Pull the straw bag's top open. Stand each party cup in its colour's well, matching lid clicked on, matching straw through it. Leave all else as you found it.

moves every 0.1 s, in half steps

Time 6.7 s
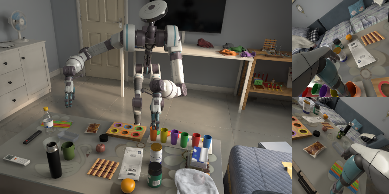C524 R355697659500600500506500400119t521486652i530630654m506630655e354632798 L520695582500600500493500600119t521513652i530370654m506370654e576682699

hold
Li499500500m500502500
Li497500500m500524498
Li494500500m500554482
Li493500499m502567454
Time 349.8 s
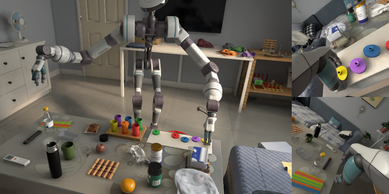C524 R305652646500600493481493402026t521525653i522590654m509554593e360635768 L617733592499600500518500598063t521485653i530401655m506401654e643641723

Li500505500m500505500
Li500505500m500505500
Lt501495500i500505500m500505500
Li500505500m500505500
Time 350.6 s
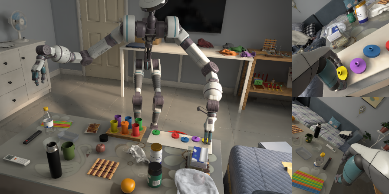C524 R305652646500600493481493402026t521525653i522590654m509554593e360635768 L617733592499600500518500598055t521485654i530410655m506409654e643641723

Lt501494499i500502499
Lt501490499i500504499m500504499
Lt501488499i500506499
hold
Lt501488499i500506499m500504499
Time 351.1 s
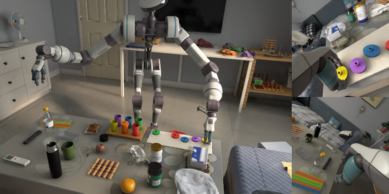C524 R305652646500600493481493402026t521525653i522590654m509554593e360635768 L617733592499600500518500598052t521484653i530411654m505411654e643641723

hold
hold
L500492500
L497476501
L491454501
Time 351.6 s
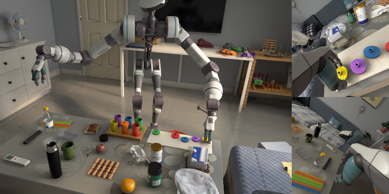C524 R305652646500600493481493402026t521525653i522590654m509554593e360635768 L617730592499600500518500598052t521483653i530411654m505411654e644641723

L480436503
L466420504
L455412507e521476506
L441414508e517480500
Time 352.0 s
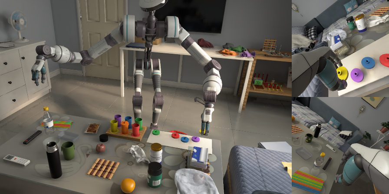C524 R305652646500600493481493402026t521525653i522590654m509554593e360635768 L609713593500600499518501598052t521483653i530411654m505411654e648637725

L435422508e510486497
L424440510500504500500
L417454510500506500500
L406476512502510501500
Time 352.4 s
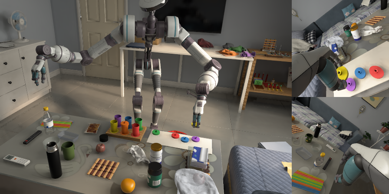C524 R305652646500600493481493402026t521525653i522590654m509554593e360635768 L592701595500600499521501598052t521483653i530411654m505411654e648636724

L400488512502512501500
L395496512500512500500
L393498513500512500500
L393500513502512501500e461520473
